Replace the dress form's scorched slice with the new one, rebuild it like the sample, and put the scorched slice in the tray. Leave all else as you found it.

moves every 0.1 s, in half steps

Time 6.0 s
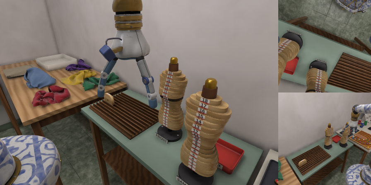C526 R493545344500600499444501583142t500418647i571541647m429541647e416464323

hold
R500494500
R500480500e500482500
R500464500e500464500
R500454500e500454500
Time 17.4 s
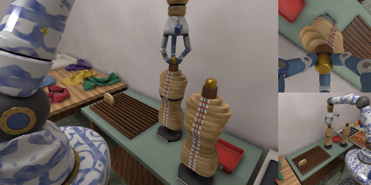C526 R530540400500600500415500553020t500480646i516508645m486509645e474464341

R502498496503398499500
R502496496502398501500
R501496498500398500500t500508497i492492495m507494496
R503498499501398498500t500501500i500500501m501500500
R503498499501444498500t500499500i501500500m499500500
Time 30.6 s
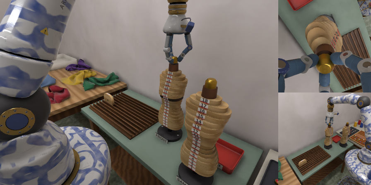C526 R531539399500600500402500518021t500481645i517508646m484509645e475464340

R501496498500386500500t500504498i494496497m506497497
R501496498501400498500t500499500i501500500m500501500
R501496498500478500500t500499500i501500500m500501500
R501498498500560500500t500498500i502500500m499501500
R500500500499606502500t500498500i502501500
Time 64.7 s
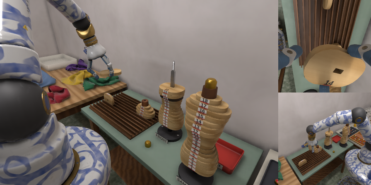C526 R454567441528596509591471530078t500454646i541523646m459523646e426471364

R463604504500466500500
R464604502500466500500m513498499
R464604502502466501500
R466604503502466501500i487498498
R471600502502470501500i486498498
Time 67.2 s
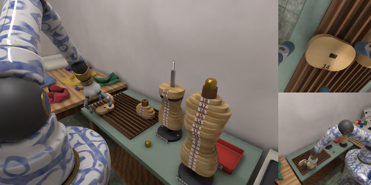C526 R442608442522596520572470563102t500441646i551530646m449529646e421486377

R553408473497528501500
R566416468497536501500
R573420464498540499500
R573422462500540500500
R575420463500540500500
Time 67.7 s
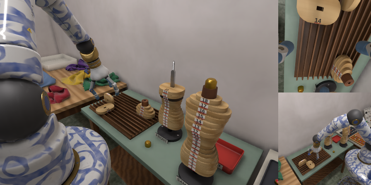C526 R459586434526596512588471538103t500440646i552530646m448530646e428472366

R576422466498540499500
R574422465498540499500
R573422464498540499500
R574424465497540501500
R574428465497542501500
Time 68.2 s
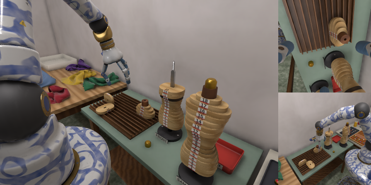C526 R478565424528596502596472504103t500440646i552530646m448530646e434465357

R574438467498542499500
R573450469498540499500
R572462470500538500500
R572474471500538500500
R571482472498540499500
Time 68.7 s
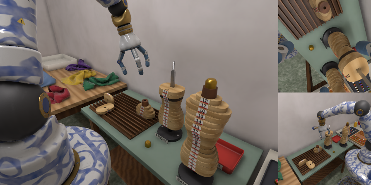C526 R497553415526596492591473470103t500440646i552530646m448530646e440464356

R571490472498540499500
R570496474500540500500
R571498472500540500500
R571506472500538500500
R570520474500536500500
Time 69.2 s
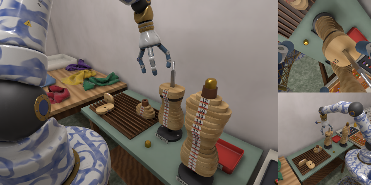C526 R516552408521596483575473439103t500440646i552530646m448530646e448468362

R556538477500530500500
R532554486500516500500
R512548492501506498500
R503524497
hold
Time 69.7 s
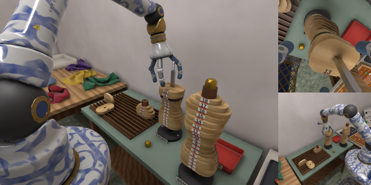C526 R524562404518596480565473429103t500440646i552530646m448530646e453474368

hold
hold
R503512499
R503526497
R505534498
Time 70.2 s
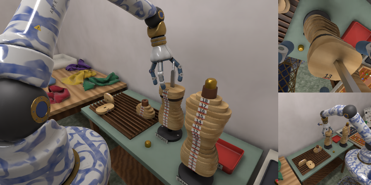C526 R524565404519596480565473429103t500440646i552530646m448530646e453474369

R505530498t500504500i497498500m503499500
R503520497t500507500i495497500m505498500
R501508498t500506500m505497500
R498502499t500503500i495497500m505497500
R500502500i495497500m505497500
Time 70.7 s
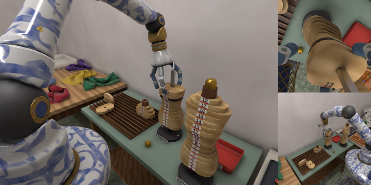C526 R525569403519596480565473429091t500446646i547527646m454527646e454476370

hold
R500500500t500502500i500500501m501500500
Rt500503500
Rt500501500i495497500m504498500
Rt500505500i489494499m510494500
Rt500510499i482490497m517490498
Rt500512499i481489497m519490497
Rt500498500i499501500m501501500
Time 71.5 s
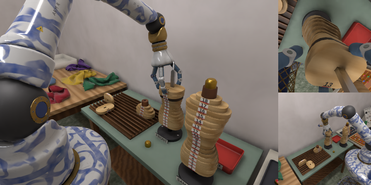C526 R525569403519596480565473429079t500457646i544523646m455523646e454476370

Rm501502500
Ri498503500m502503500
hold
hold
R500488500i496500500m504500500
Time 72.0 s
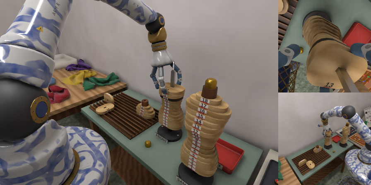C526 R525569403519596480565473429087t500450646i546526646m454526646e454476370

R500474500
R500452500m505499500
R501436498i495499500
R501430498
R501428498m506498500
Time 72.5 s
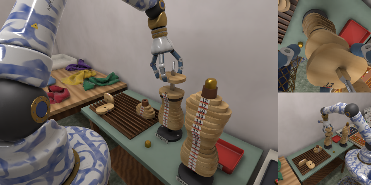C526 R525555403519596481565473429087t500450646i545526646m455526646e453472366

R500428500i494499500
R498428499i494498500
R498428499m507498500
R500434500i493498500
R500458500
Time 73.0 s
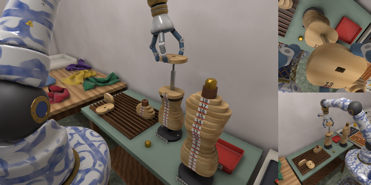C526 R525537403519596481565473429086t500450646i545525647m455525647e453468361

R501484498m507499500
Ri492498500
Rm508499500
R500500500
Ri492499500
R477498507497492501500i491499500m509499500
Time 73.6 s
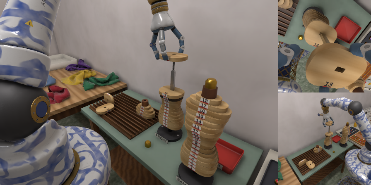C526 R525536403519596480565473429086t500450646i545525647m455525647e453468361

R439494519497476501500e461484485
R408496531500466500500
R401504537500464500500i490499499m510499499
R406518540500462500500
R408528540500462500500
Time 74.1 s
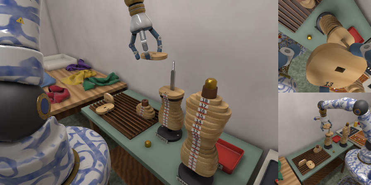C526 R504537411524596485582472450085t500450646i545525647m455525647e442463355

R408534540500464500500
R412538540499464502500
R418542538499462502500i489499499m511499499
R425548532500462500500
R433554523502462501500
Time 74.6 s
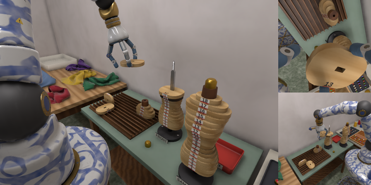C526 R482548422528596493594472481085t500450646i545525647m455525647e435463354

R443560516502462501500
R453564512502464501500i489499498m511499498
R460570506500464500500i488499498m512499498
R467574501500464500500
R473580497502462501500
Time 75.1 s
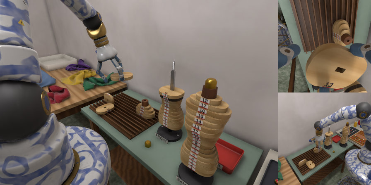C526 R470566425528596503595471513085t500450646i545525646m455525646e431464356

R476580494502462501500m512498499
R479582493500462500500i487499499
R479582493500464500500m513498499
R477582492502462501500
R477582492501462503500
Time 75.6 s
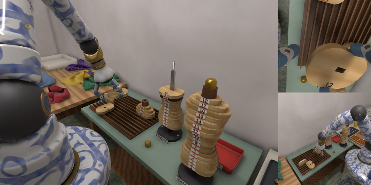C526 R463588424526596513585472545085t500450646i544525646m455525646e431469362

R478584495500464500500i487498499
R482586496500468500500
R485586495502474501500i486498499m514498499
R493578497502484501500
R496572498
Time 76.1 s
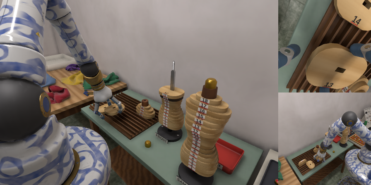C526 R459611423521596519571472565085t500450646i544525646m455525646e431479374

R498556499
R500538500i486498500m515498500
R501520498t500494500i491501500m509501500
R500508500t500490500i495504501m505504501
Ri496504501m503504501
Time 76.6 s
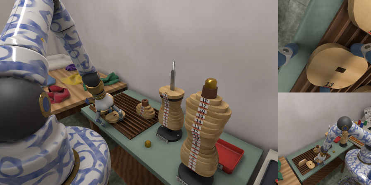C526 R459620423521596519570472565090t500445646i545527647m455527647e430486380

Ri498504501m502504501
R501498498i499502500m501502500
Ri500501500m500501500
Ri501501499m499501499
Ri502501499m498500499
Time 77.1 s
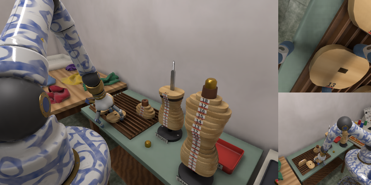C526 R459620423521596519570472565098t500441646i546531647m454531647e430486380

Ri502500499m498500499
Ri504499500m496499500
Ri504499500m496499500
hold
hold
Rm499500500
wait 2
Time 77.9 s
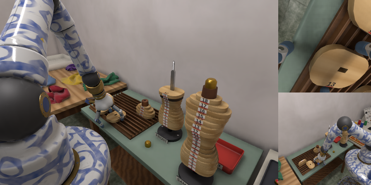C526 R459620423521596519570472565103t500441646i551530647m449530647e430486379

R503454499t500498500i502500500m498501500
R505408498500504500500
R517390496500516500500
R533400495499528502500
R541414496499536502500
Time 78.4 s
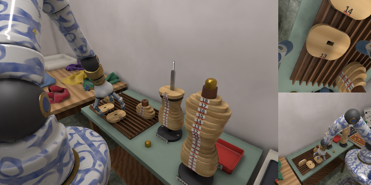C526 R462600422522596517577472557106t500439646i553530647m447531647e433473368

R546422494498538499500
R546426494498540499500
R546426494500540500500
R546428494500540500500
R546428494498540499500
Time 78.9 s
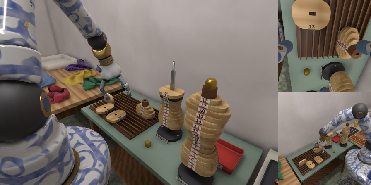C526 R475580420526596508592473527106t500439646i553530647m447531647e434466359

R546430494498538499500
R548430495500538500500
R550436491500540500500
R551442489498540499500
R553452488498540499500
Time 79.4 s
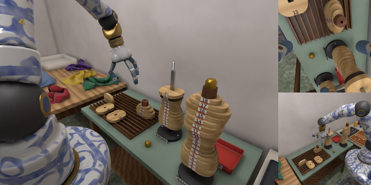C526 R487563418527596498596473492106t500439646i553530647m447531647e437463355

R557460486501540498500
R561472481501538498500
R563478480500538500500
R566486479498540499500
R568492475498540499500
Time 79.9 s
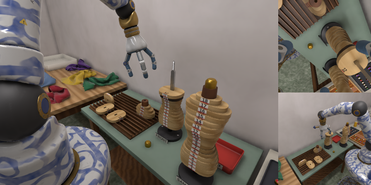C526 R503555412525596488587473459106t500439646i553530647m447531647e442465359

R568496475500538500500
R569500473500538500500
R567514473500536500500
R561530475500534500500
R543546482501522498500
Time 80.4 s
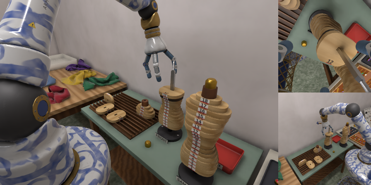C526 R520558405519596481568473432106t500439646i553530647m447531647e451471366

R523554488501510498500
R507536494
hold
R500500500
hold
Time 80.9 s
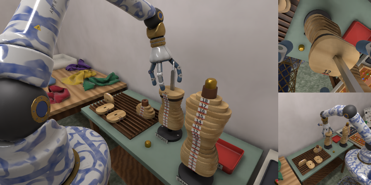C526 R524565404519596480565473429106t500439646i553530647m447531647e453474369

R500502500
R501514498
R503528499
R503534497
R505532498t500505500i498499500m502499500
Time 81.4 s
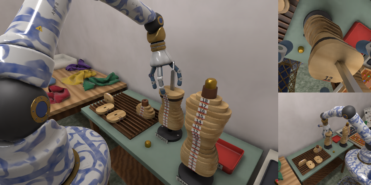C526 R524570403519596480565472429106t500439646i553530647m447531647e454476370

R503520499t500507500i496498500m506496500
Rt500506500m508495500
R500502500i496498500m504498500
R500502500i496498500m504498500
Ri496498500m499500500
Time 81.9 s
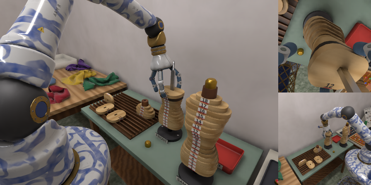C526 R524573403519596480565473429094t500445646i548528647m453527647e454477371

Rt500502500i496498500
Rt500503500i500500499
Rt500500501i498499500m503499500
Rt500504500i493496499m509495499
Rt500509500i486492499m516492499
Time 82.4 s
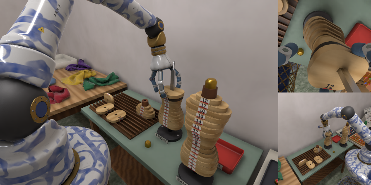C526 R524573403519596480565473429091t500447647i546527646m453527647e454477371

Rt500513499i482489498m519490498
Rt500499500i499500500m502500500
Rt500494500m502502500
hold
Ri497501500
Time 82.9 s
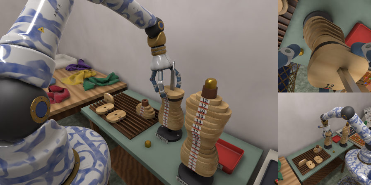C526 R524573403519596480565473429089t500450647i547526646m453526647e454477371

Rm504500500
R500492500i496500501
R501478498
R501458498m505499500
R500438500i495499500
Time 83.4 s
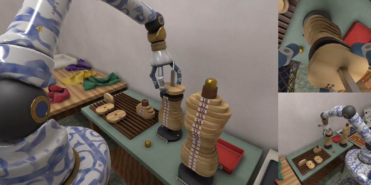C526 R524567403519596480565473429089t500449647i546527647m454526647e454475370

R497424501
R498420499i495499500m506499500
R500422500i494499500e492486483
R500422500i494498499
R500422500m507499499
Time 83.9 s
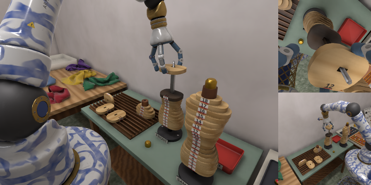C526 R524546403519596480565473429089t500449647i546526647m454526647e452470364

R500422500i493498499
R501440498
R500470500m507499500
R500492500i492499500
Rm508498500
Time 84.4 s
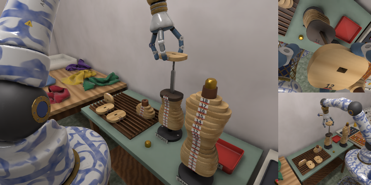C526 R524536403519596480565473429088t500449647i546526646m454526646e452468361

hold
R478498506500492500500
R440496517500478500500i491499500m509498500
R413500523498466499500
R412508520497462501500
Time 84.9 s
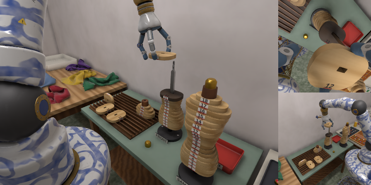C526 R511537407522596483576472442088t500449647i546526647m454526647e446465357

R425520517499462502500i490499499m509498500
R434530515500464500500
R439536510500462500500m510498500
R442540507500462500500
R448544503500464500500i490500499
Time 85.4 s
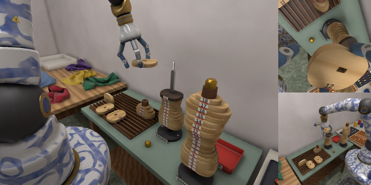C526 R495546410527596491591472471088t500449647i546526646m454526647e439460349

R452548501500464500500
R456554500501462503500m511499499
R462558496501462503500i489499499
R467564494500464500500i489499500
R473568492500464500500m512499499
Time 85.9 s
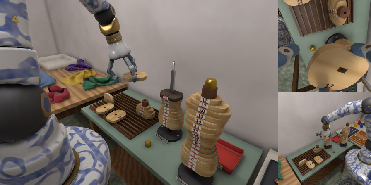C526 R485561410528596500596472503088t500449647i546527646m454526647e438459346

R479574489500462500500i488498500
R485578485502462501500
R486580483502464501500
R488580482500464500500
R488582482500462500500i487497499
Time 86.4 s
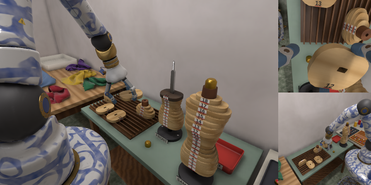C526 R481583407526596510589472536088t500449647i546527647m455526647e438461351

R488582482500462500500m512498499
R488582482502464501500
R488584484502464501500
R491584485500468500500i486497499m513498499
R494586489500476500500
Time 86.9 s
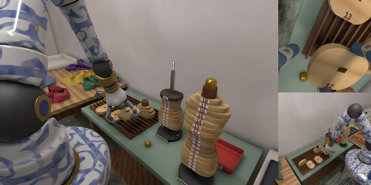C526 R478605403522596517574472562088t500449647i546526647m455526647e443469364

R496580494500484500500m513499498
R497570497
R499554497
R501538498i485497498
R500522500t500494500i491500499m508502500
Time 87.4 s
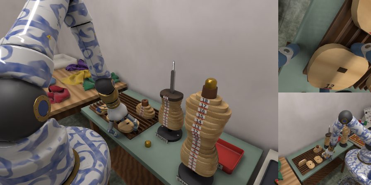C526 R477620402521596518571472565088t500449647i545526647m454526646e445481376

Rt500490500i495503500m504504501
Ri497504500m503505501
Ri499504501m502504501
Ri500503500m501502500
Ri501502500m501501500
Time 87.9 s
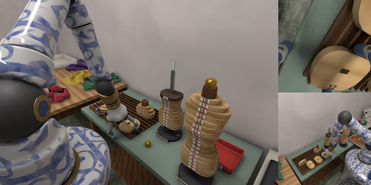C526 R477621402521596518571472565100t500439647i546531647m453532647e445482377

Ri502501500m500501500
Ri503500500m499500500
Ri503500500m498500500
Ri504499500m496499500
Ri504500500m495499500
hold
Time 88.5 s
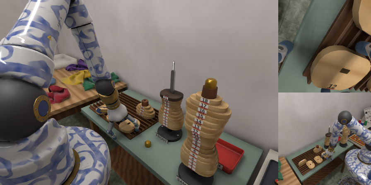C526 R477621402521596518571472565105t500439647i552531647m449531647e445482377

Ri502500500
hold
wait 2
R500454500t500501500m499500500
R502408501500502500500t500505500i495497500m504497500
R508388501500514500500t500502500i499499500m500499500
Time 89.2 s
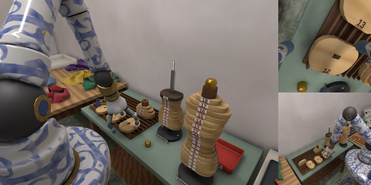C526 R477609402521596518572472564102t500442647i551529647m449530647e445475370

R518396510500526500500t500502500i497498500m502499500
R522410514500534500500t500507500i491495500m509495500
R526424516500538500500t500500501i498499500m502499500
R528432517499540497500t500506500i492495500m509495500
R528434517499540497500t500496500i505503500m496502500
